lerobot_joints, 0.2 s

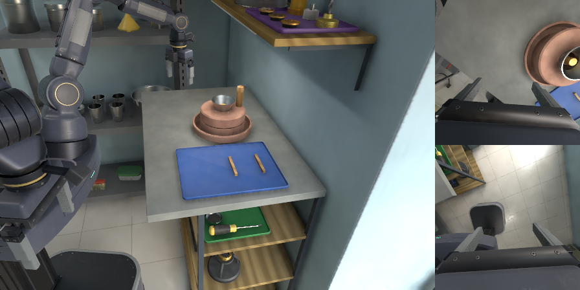R joints 85 -26 57 120 4 64 -30, 291 -308 231, 0 0 -100, 0 -100 0, 110. L joints 46 18 9 82 -20 69 22, 382 539 191, 0 0 -100, 82 -58 0, 110. Torso joints 542. Camera 585 -634 653, -2 83 -56, 100 5 3
{"right_j1.pos": 84.6, "right_j2.pos": -25.7, "right_j3.pos": 57.3, "right_j4.pos": 120.4, "right_j5.pos": 4.2, "right_j6.pos": 64.3, "right_j7.pos": -29.7, "right_grip.pos": 100, "left_j1.pos": 46.1, "left_j2.pos": 18.5, "left_j3.pos": 9.2, "left_j4.pos": 81.5, "left_j5.pos": -19.8, "left_j6.pos": 68.7, "left_j7.pos": 22.5, "left_grip.pos": 100, "t1.pos": 542.5}

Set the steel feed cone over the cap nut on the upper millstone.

{"done": true}
